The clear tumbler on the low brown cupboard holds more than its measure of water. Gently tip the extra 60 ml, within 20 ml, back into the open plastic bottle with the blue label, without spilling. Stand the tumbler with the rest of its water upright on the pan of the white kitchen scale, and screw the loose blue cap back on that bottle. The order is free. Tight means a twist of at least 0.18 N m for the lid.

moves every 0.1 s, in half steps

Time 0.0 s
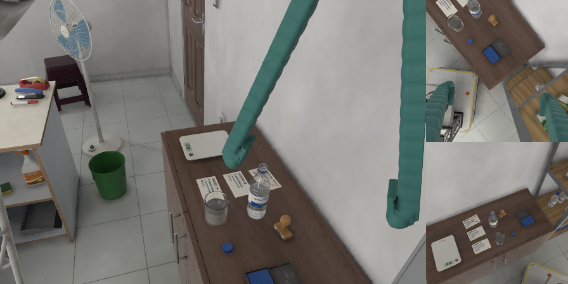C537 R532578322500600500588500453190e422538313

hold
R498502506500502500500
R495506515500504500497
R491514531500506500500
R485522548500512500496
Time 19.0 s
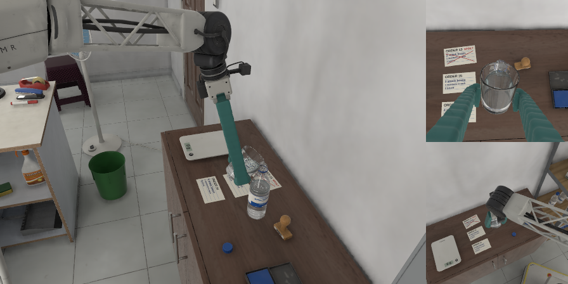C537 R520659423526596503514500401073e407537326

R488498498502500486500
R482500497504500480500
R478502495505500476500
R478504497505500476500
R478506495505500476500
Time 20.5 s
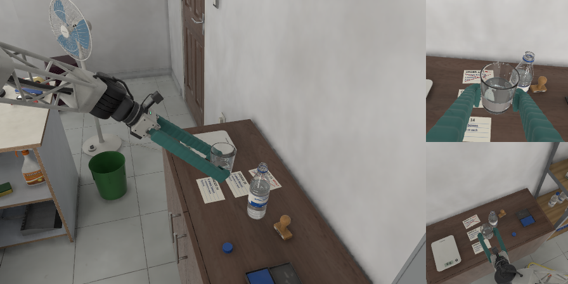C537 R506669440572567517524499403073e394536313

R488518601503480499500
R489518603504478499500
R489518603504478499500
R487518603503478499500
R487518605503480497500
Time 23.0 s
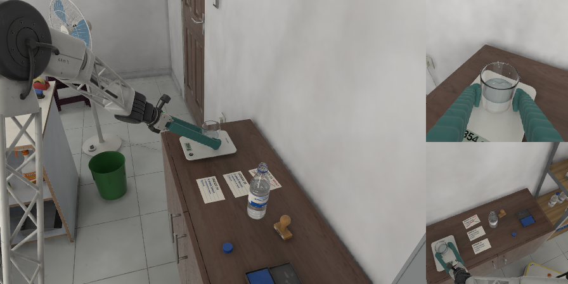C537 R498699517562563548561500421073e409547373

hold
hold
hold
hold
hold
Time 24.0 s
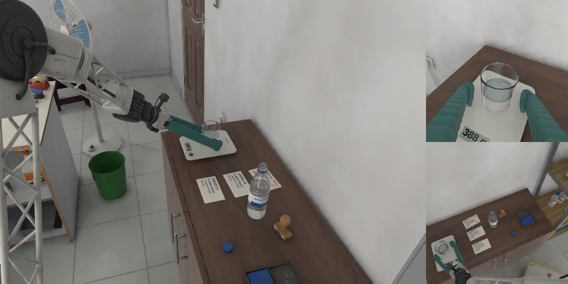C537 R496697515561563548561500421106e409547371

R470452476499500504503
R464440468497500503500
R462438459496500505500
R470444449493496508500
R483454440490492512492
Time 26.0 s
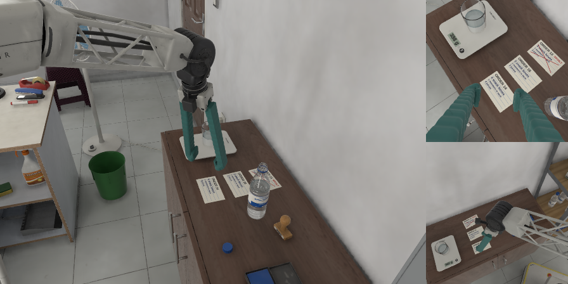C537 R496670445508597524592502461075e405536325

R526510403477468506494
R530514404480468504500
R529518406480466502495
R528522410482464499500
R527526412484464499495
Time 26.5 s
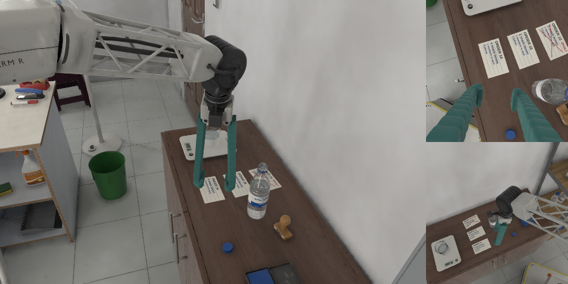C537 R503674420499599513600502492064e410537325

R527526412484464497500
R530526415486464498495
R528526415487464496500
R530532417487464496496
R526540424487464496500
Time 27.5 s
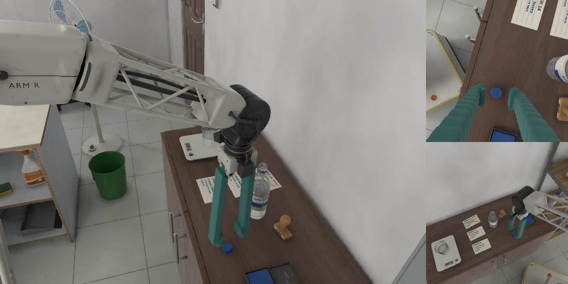C537 R513694389499600501589501546052e415537325

hold
hold
hold
R500508500500500500497
R500516500500500500495
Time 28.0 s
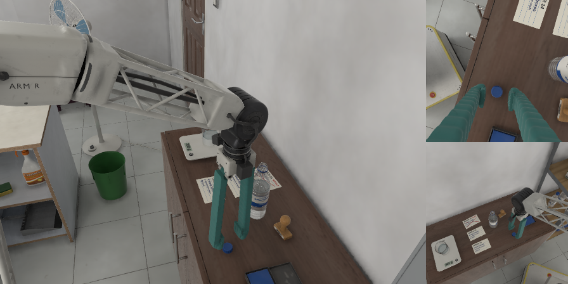C537 R514696389499600500588500547052e415537325

R500530500
R498540499
R500540500
R500530500
R500522500501500498500
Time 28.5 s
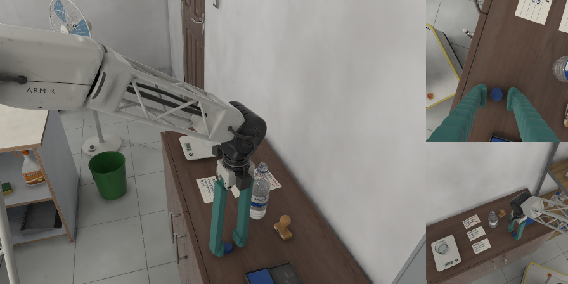C537 R514704389499600500588501547047e419538327

R498518499
R500514500
R500512500
hold
R500504500500500500490
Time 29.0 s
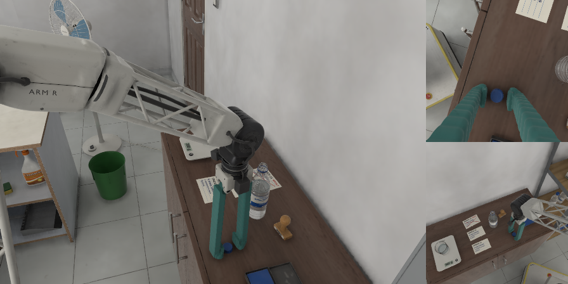C537 R513707389500600500588500547047e420538328

R500504500500500500490
R500504500500500500490
hold
R500504500500502500460
hold
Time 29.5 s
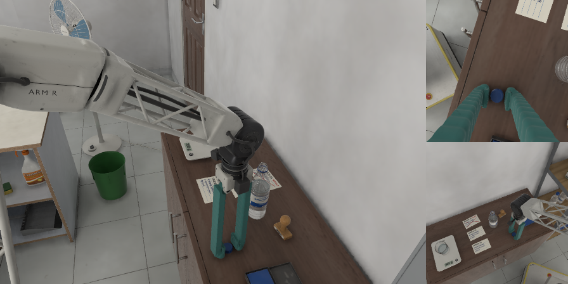C537 R513707389500600500589500546037e420538328

hold
hold
hold
hold
hold
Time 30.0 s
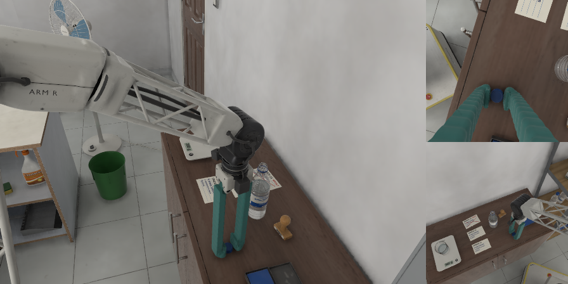C537 R514707389500600500589500546030e420538328

hold
hold
hold
R498494499500496500500
R498480499500492500500
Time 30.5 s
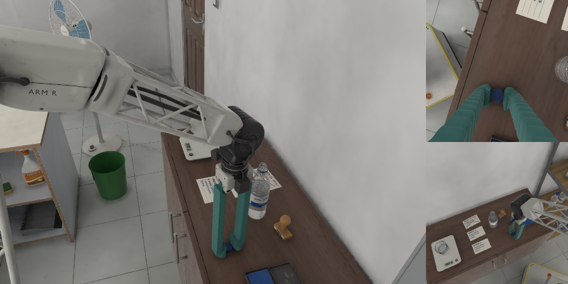C537 R513706389500600500588500548030e419538328

R500456500500488500500
R501436503500482500500
R503420505500474500500
R504412508497468501500
R505406512497466501500
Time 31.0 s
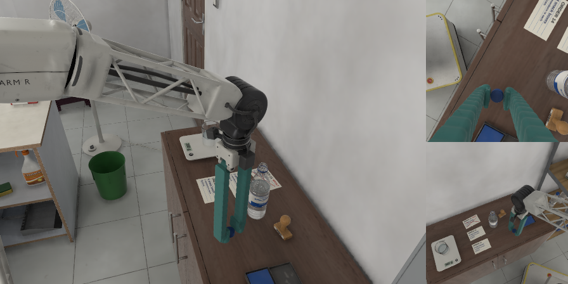C537 R514687390501600500575500566030e413537324

R506404514499464502500
R509402513499462502500
R510404514499460502500
R511408518499462502500
R513416525499462502500
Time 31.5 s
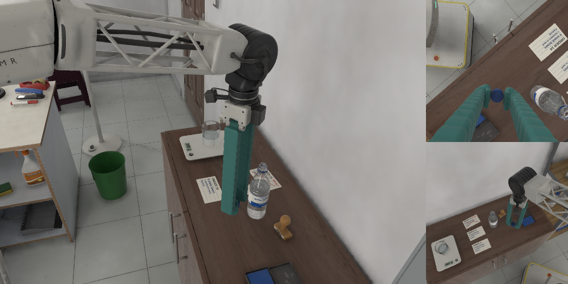C537 R516661394501600500548500588030e410537323

R517430533499462502500
R521440540499462502500
R526452550500462500500
R532464558502462501500
R538478568502460501500
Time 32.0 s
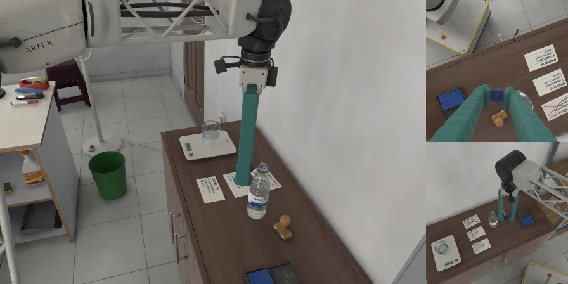C537 R523647407500600499514501599030e418538329

R540488573502462501500
R538498573500466500500
R534502565502470501500
R526504550502478501500
R516502530503488499500
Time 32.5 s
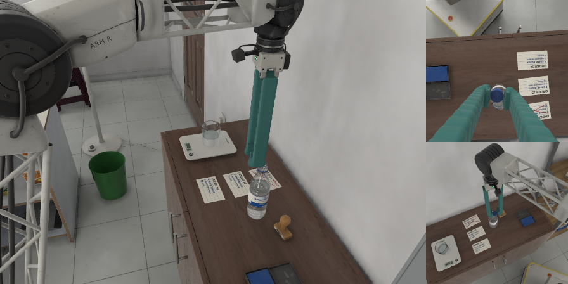C537 R531646422499600498488502599030e432543343

R507502513
R501498503503498499500
hold
hold
R508504502
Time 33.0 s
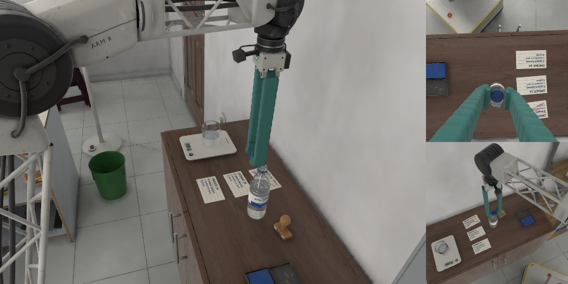C537 R532647424500600500486500599030e432543343

R516508503
R525514506
R532518506
R525526506
R516528503
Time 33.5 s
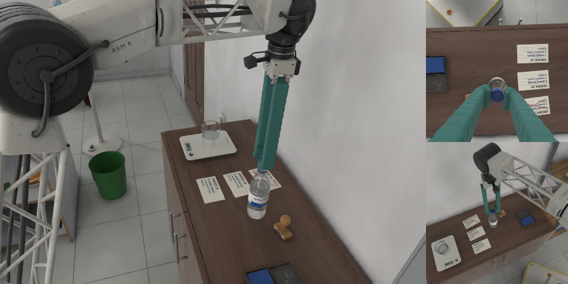C537 R539652425499600499486500599030e438545346

R506520502
R502514501
R500510500
R500510500
hold
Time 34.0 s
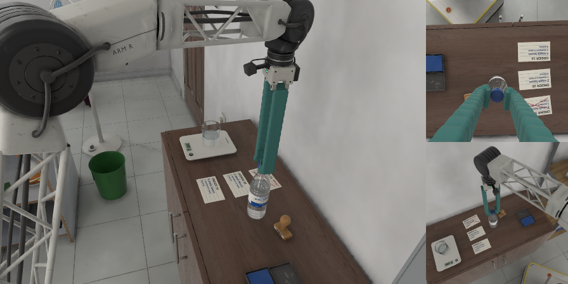C537 R539655426500600500486500599030e438545346

hold
hold
hold
R500504500502508501500
R500510500502518501500
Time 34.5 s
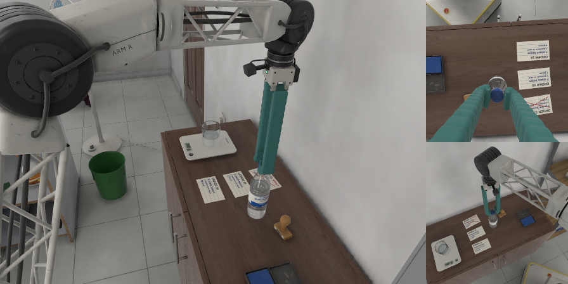C537 R539655425500600500490500599030e438545346

R500514500500532500500
R500518500500546500500
R500522500500554500500
R500524500500556500500
R500526500500558500500
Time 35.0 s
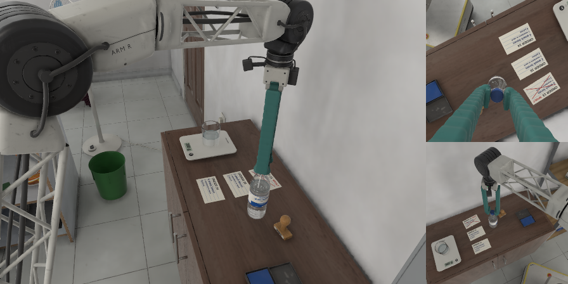C537 R539656426500600500534500594030e438545346

R500526500500558500500
R500526500500558500500
R500526500500556500500
R500528500500556500500
R500526500500558500500
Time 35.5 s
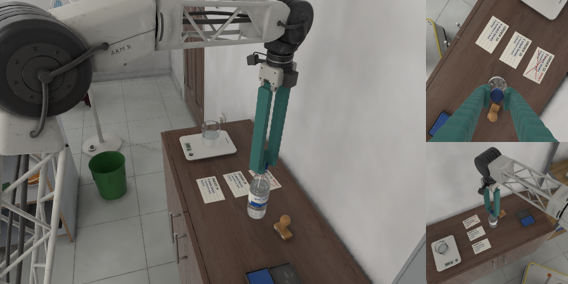C537 R539656425500600500576500565030e438545346

R500526500500558500500
R500526500500558500500
R500528500500556500500
R500528500500556500500
R500526500500558500500
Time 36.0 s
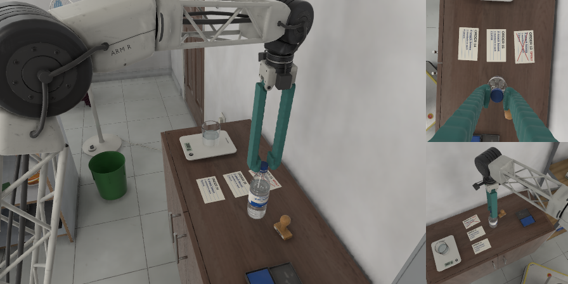C537 R539656425500600500598500517030e438545346

R500528500500558500500
R500528500500558500500
R500526500500556500500
R500528500500556500500
R500528500500558500500
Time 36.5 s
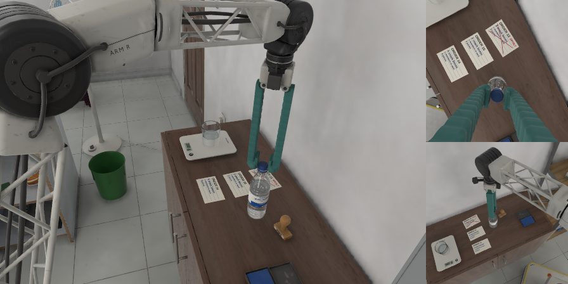C537 R539656425500600500594500466030e438544346

R500528500500558500500
R500526500500558500500
R500526500499558502500
R500528500499556502500
R500528500500556500500
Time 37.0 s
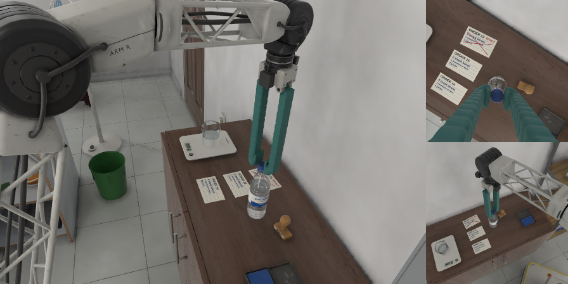C537 R539656425500600501568500426030e438544346

R500528500500558500500
R500528500499558502500
R500528500499556502500
R500528500499556502500
R500528500499558502500
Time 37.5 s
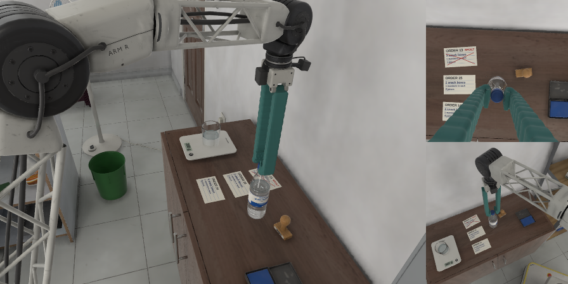C537 R539656425501600501517501401030e437544345

R500528500499558502500
R500528500499558502500
R500528500499558502500
R500528500499556502500
R500528500499556502500
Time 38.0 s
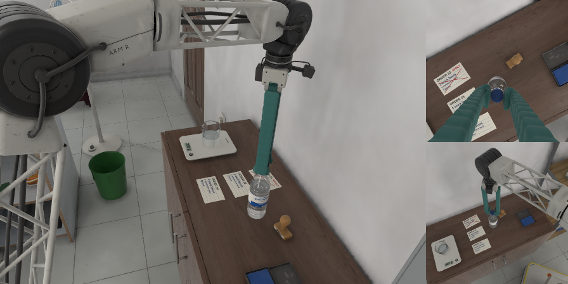C537 R539656426501600500465501406030e437544346

R500528500499558502500
R500528500499558502500
R500528500499552502500
R500530500499544502500
R500528500500538500500
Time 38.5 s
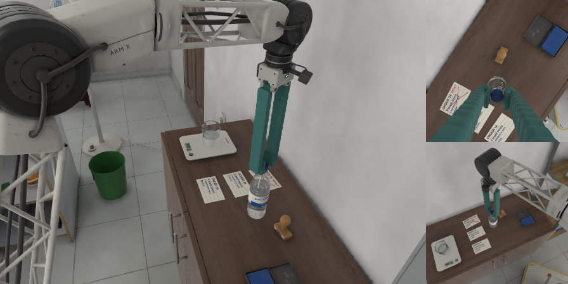C537 R539656426501600500426501432030e438544346

R500528500500536500500
R500530500499536502500
R500530500499536502500
R500528500499534502500
R500528500500534500500
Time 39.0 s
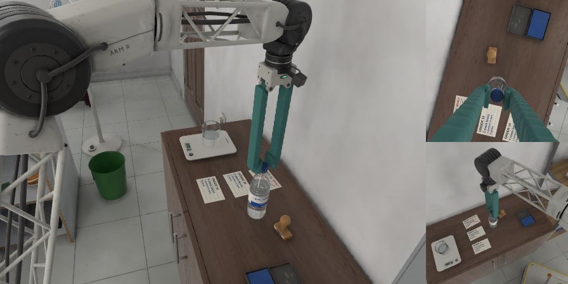C537 R539656426501600500409501459030e438545346

R500528500499536502500
R500530500499538502500
R502530501499538502500
R500528500500536500500
R500528500502536501500
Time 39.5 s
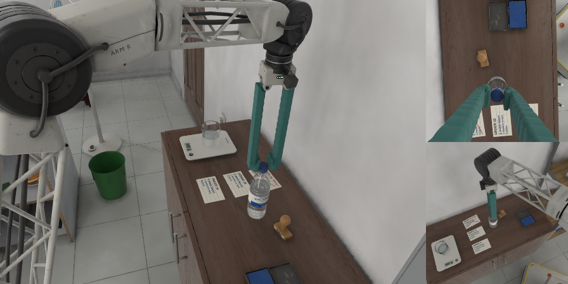C537 R539656426501600500401501489030e438545346

R500528500502538501500
R502530501499538502500
R502530501499538502500
R501530503500538500500
R500528500500536500500
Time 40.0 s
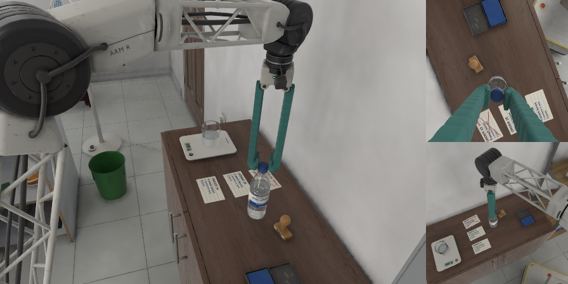C537 R539656426501600500402500519030e438544346

R499528502499536502500
R502528501499536502500
R500530500500528500500
R500530500500514500500
hold
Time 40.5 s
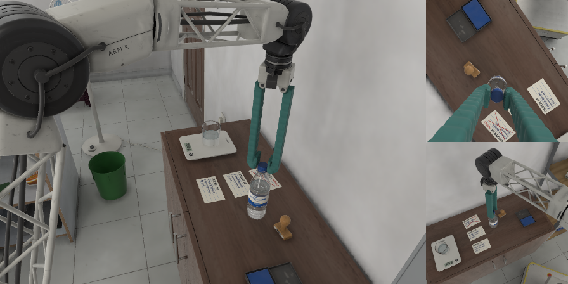C537 R539656426501600501409501542030e437544345

hold
R502508501500502500530
R500516500499502502500
hold
R499512502
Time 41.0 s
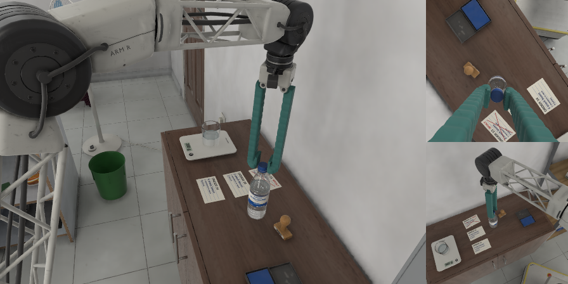C537 R539656426500600501410500543030e438545346

R499506502
R500494500
R500472500
R499450497500500500512
R488438490
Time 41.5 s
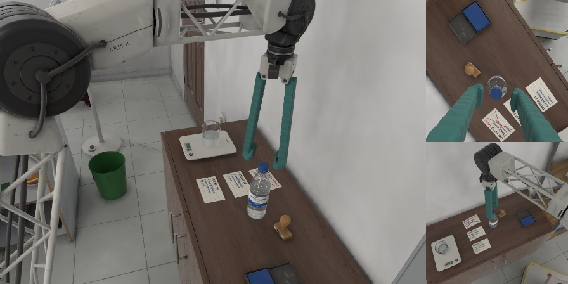C537 R539649425500600500410500543064e437544346

R478434483500500500509
R465434472
R452440464499500502509
R452448464
R463460472497500501503
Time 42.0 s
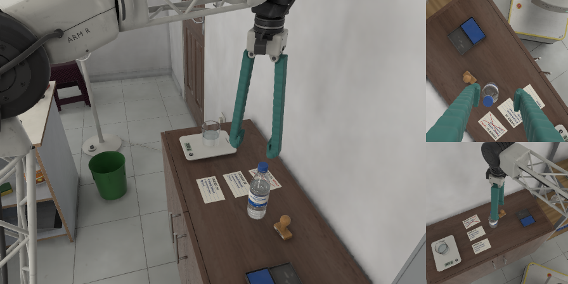C537 R528633417501600501410500543079e428541338

R475474480
R485484489
R494494494
hold
hold
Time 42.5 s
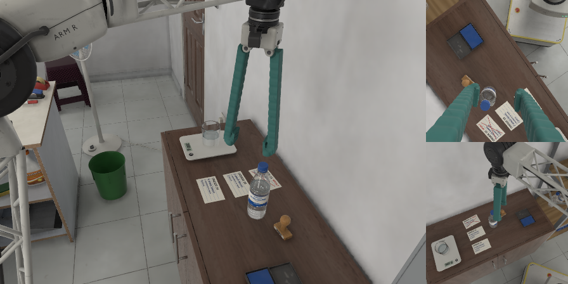C537 R525630415500600500410500543080e425540336

hold
hold
hold
hold
hold
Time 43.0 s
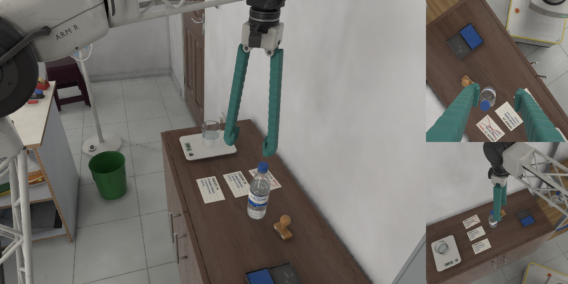C537 R525630415500600500410500543080e425540336

hold
hold
hold
hold
hold
